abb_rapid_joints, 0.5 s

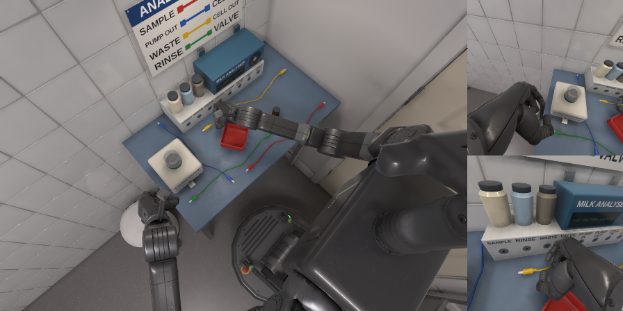R joints 24 16 -31 91 -1 -65 80, 564 -129 36, 29 39 -87, 81 -59 0, 10, tips 17 29 106, 18 64 107, 6 44 75, -10 40 66, -22 39 60. L joints 16 47 -14 131 44 -81 81, 420 206 198, 12 -59 -80, -89 -42 17, 9, tips 17 -30 106, 18 -64 108, 6 -44 75, -10 -40 67, -22 -39 60. Torso joints 371. Base. Camera 160 215 958, 25 -28 -93, -74 -67 1
T_ROB_R: MoveAbsJ [23.8,15.6,-31.1,90.8,-1.0,-65.2,79.9], vmax, fine, tool0;
T_ROB_R: g_MoveTo 9.6;
T_ROB_R: Set_thumb [17.3,29.3,106.3];
T_ROB_R: Set_index [17.8,64.3,107.2];
T_ROB_R: Set_middle [6.2,43.6,74.7];
T_ROB_R: Set_ring [-9.8,40.1,65.9];
T_ROB_R: Set_little [-21.5,39.2,59.5];
T_ROB_L: MoveAbsJ [16.4,46.9,-13.8,130.6,43.6,-81.4,80.9], vmax, fine, tool0;
T_ROB_L: g_MoveTo 9.2;
T_ROB_L: Set_thumb [17.3,-29.6,106.0];
T_ROB_L: Set_index [17.7,-63.7,107.5];
T_ROB_L: Set_middle [6.2,-43.9,74.7];
T_ROB_L: Set_ring [-9.9,-40.5,66.6];
T_ROB_L: Set_little [-21.5,-39.0,59.8];
Set_torso [370.7];
Set_base [0.0,0.0,0.0];

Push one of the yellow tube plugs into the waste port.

T_ROB_R: MoveAbsJ [24.8,12.6,-33.3,81.3,-4.1,-58.8,82.3], vmax, fine, tool0;
T_ROB_R: g_MoveTo 10.0;
T_ROB_R: Set_thumb [17.4,28.8,106.3];
T_ROB_R: Set_index [17.7,64.4,107.2];
T_ROB_R: Set_middle [6.1,44.3,74.3];
T_ROB_R: Set_ring [-10.7,40.3,66.2];
T_ROB_R: Set_little [-21.3,39.3,59.5];
T_ROB_L: g_MoveTo 9.1;
T_ROB_L: Set_thumb [17.3,-29.1,106.5];
T_ROB_L: Set_index [17.0,-64.4,107.6];
T_ROB_L: Set_middle [6.2,-43.7,74.9];
T_ROB_L: Set_ring [-10.0,-40.6,66.3];
T_ROB_L: Set_little [-21.0,-38.9,59.2];
Set_base [0.0,0.1,0.0];
